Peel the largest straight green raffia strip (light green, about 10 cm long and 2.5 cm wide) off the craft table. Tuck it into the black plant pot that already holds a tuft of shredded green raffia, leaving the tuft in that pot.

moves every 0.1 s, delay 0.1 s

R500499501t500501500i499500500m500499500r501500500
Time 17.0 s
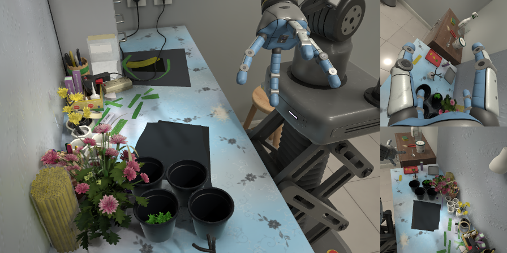C538 R538566366500551414400494496126t500427623i572500623m500572623r428500623e585498448

R497501505501502498500t500512500i488500500m500488500r512500500
R493503511503505495500
R489505517504508493500t500511499i490500499m500490499r510500499
R486507522506511491500t500507499i490500499m500490499r510500499
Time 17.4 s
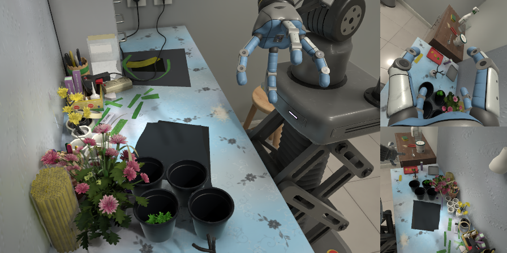C538 R536567369498554416400499501110t500438624i562500624m500562624r438500624e585498447

R485508524507512489500t500506500i489500500m500489500r511500500
R484508524506513489500t500505500i488500500m500488500r512500500
R484509524506513490500t500505500i488500500m500488500r512500500
R484509524506514490500t500506500i488500500m500488500r512500500
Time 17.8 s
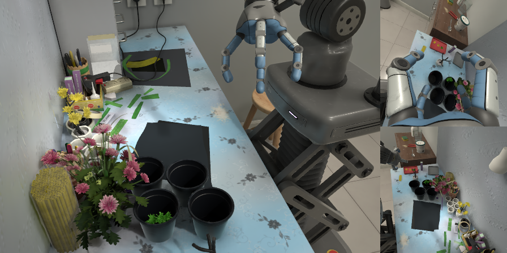C538 R529571379493562422403514520091t500445623i550500623m500550623r450500623e586498447

R483509524506514490500t500508500i488500500m500488500r512500500
R484508524506514491500t500509500i488500500m500488500r512500500
R484508524506514492500t500509500i488500500m500488500r512500500
R484508524505515492500t500510500i495500500m500495500r505500500
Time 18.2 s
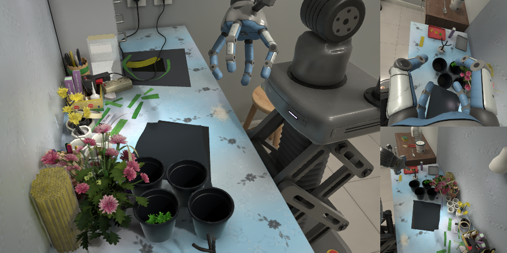C538 R522576390487570430412525541068t500455623i536500623m500536623r464500623e585498446

R484509524505515492500t500512500i495500500m500495500r505500500
R484509524505515492500t500512500i497500500m500497500r503500500
R484509524505515492500t500503499i491500498m500491498r509500498
R484509524505516493500t500511496i479500492m500479492r521500492
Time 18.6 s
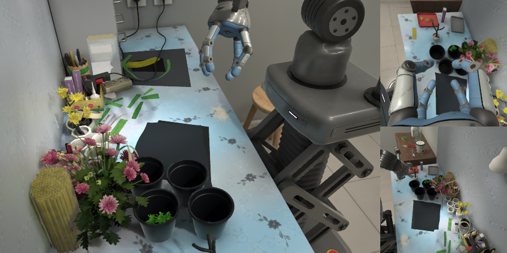C538 R515580400481577439428531562049t500468623i530500623m500530623r470500623e582498445

R483510523505516493500t500505499i494500498m500494498r506500498
R483511523504516493500t500512497i489500496m500489496r511500496
R483511522504516494500t500497502i512500504m500512504r488500504
R483512522504516494500t500496502
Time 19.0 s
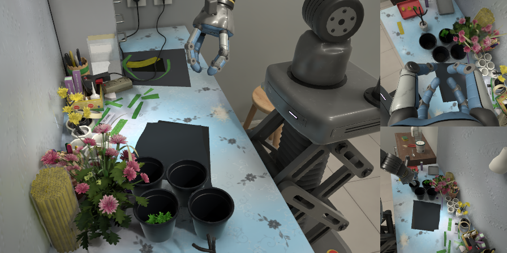C538 R507585411477583450449533579027t500477621i517500619m500517619r483500619e577498444

R483513522504517495500
R482514521504517495500
R482514520503517495500
R482515520503517496500
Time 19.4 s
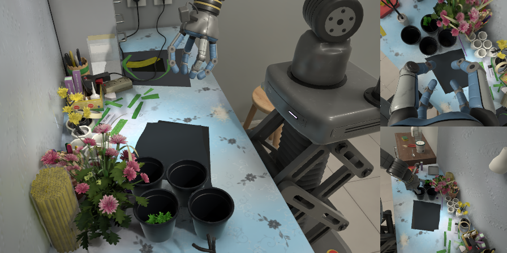C538 R499592420473588461473532591044t500471623i529500623m500529623r471500623e569499444

R482516520503517496500
R482516519503517496500
R482517518502517497500
R482518518502517497500
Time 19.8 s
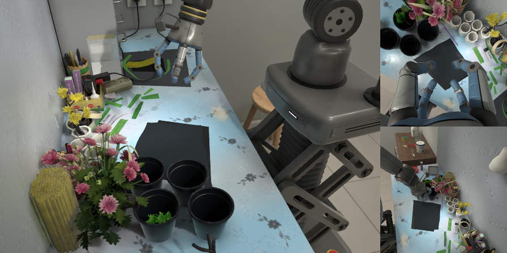C538 R491599428470591472500529596045t500471623i529500623m500529623r471500623e560501444

R481519518502517497500
R481520517502518498500
R481521516502518498500
R481521515502518498500
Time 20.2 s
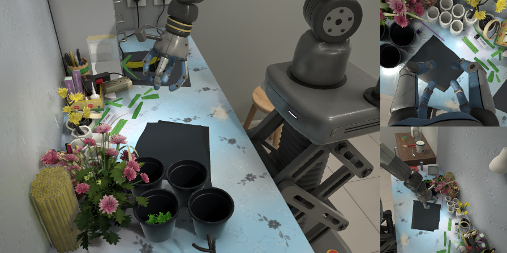C538 R482608436468593483526526593045t500471623i529500623m500529623r471500623e549505445

R481522515501518499500
R481523514501517499500
R481524514501518499500
R480524514500518500500
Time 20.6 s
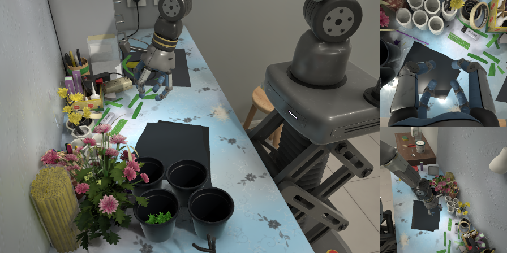C538 R473619443468595494550523583045t500471623i529500623m500529623r471500623e538512445

R480524514500518500500
R481524514500518500500
R484520511499515500500
R488515509499511500500
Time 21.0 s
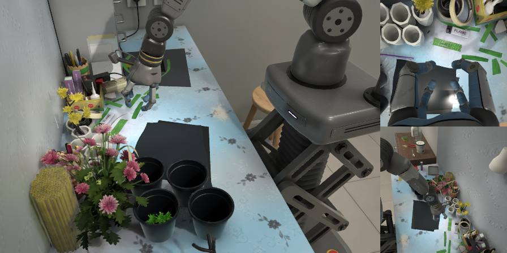C538 R464630448468595502571522567045t500471623i529500623m500529623r471500623e528522446

R493508506500507501500
hold
hold
hold
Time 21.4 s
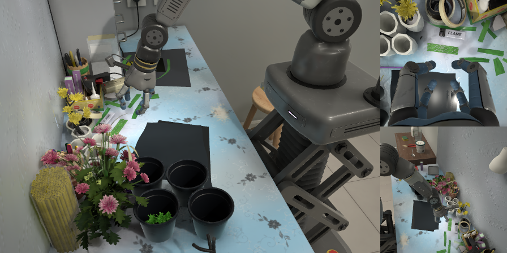C538 R461633450468595505576523561045t500471623i529500623m500529623r471500623e524527446

hold
hold
R502498501
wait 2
R499500500
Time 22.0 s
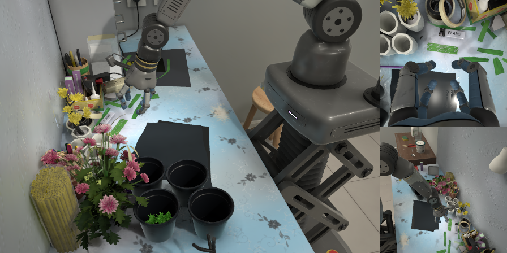C538 R462633450468595505576523561045t500471623i529500623m500529623r471500623e524527447

R494504501500501501500
R487509502500503502500
R478515503500504502500
R472520504501505503500
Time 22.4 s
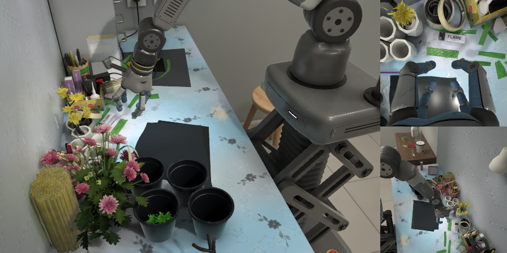C538 R457636451467594506577524559045t500471623i529500623m500529623r471500623e522530446

R471524504501506504500
R475524504500505504500
R484520503
R492516502
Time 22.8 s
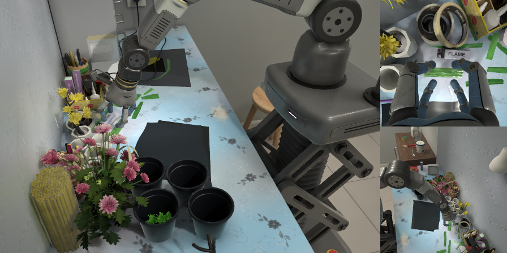C538 R445647452463593509580527553045t500471623i529500623m500529623r471500623e515544446

R496512501
R498509501
R500504501
R501502501
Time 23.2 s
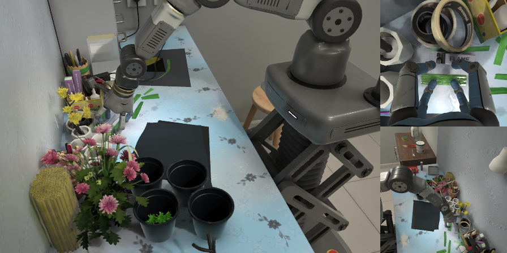C538 R443652453463592509580527553044t500471623i529500623m500528622r471500623e513551446

Rm500501501
Rr499500501
Rt500505500i496500500m500497501r503500501
R502503500m500496501
R503505500t500505500i495500500r504500500
Rt500505500i495500500m500496500r504500500
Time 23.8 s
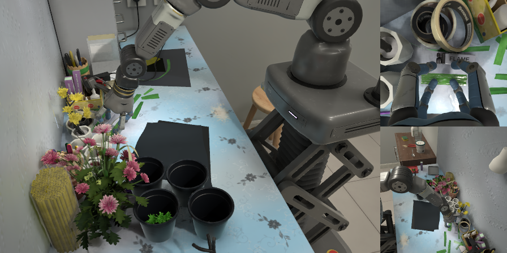C538 R444652453463592509580527553038t500475623i527500623m500525623r474500623e513551446

R504504501t500505500i495500500m500497501r503500501
R504504500t500505500i495500500m500497501r503500501
Rt500505500i495500500m500498501r502500501
R503503500t500505500i495500500m500498501r502500501
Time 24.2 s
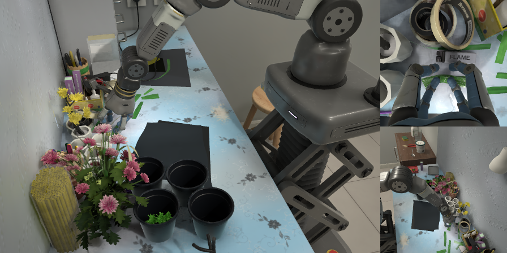C538 R444653452463592509580527553025t500480623i522500623m500519622r481500622e513551446

R504503500t500505500i495500500m500498501r502500501
R504503500t500505500i495500500m500498502r501500502
R504503500t500505500i495500500m500498502r501500502
R504503500t500505500i495500500m500498502r501500502
